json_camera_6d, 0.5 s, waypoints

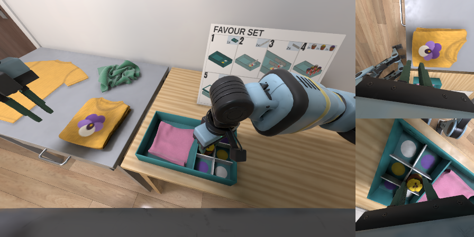R 100 89 419, 0 60 80, -87 39 -29, 41. L -357 -14 337, 15 65 75, 43 -72 54, 20. Base. Head 0 53. Camera 432, 0 -60 -80
{"right": {"position": [0.100, 0.089, 0.419], "rotation": [0.490, 0.701, -0.518, -0.872, 0.392, -0.294], "gripper": 0.041}, "left": {"position": [-0.357, -0.014, 0.337], "rotation": [-0.889, -0.239, 0.390, 0.431, -0.724, 0.539], "gripper": 0.020}, "base": [0.000, 0.000, 0.000], "head": [0.001, 0.929]}

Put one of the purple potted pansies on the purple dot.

{"right": {"position": [0.100, 0.082, 0.410], "rotation": [0.490, 0.701, -0.518, -0.872, 0.392, -0.294], "gripper": 0.047}, "left": {"position": [-0.357, -0.014, 0.337], "rotation": [-0.889, -0.239, 0.390, 0.431, -0.724, 0.539], "gripper": 0.020}, "base": [0.000, 0.000, 0.000], "head": [0.001, 0.928]}
